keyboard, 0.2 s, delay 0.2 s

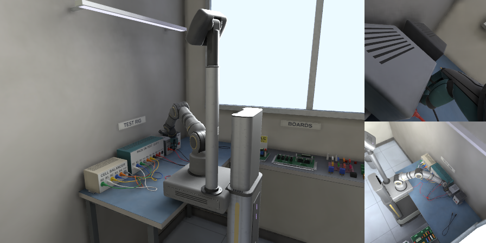R -78 572 1670, -12 99 2, 52 5 85, 5, tips 11 30 104, 17 48 105, 3 47 105. Base. Camera 625, 0 22 98, 100 2 0

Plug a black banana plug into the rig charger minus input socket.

> d2 f1 x5
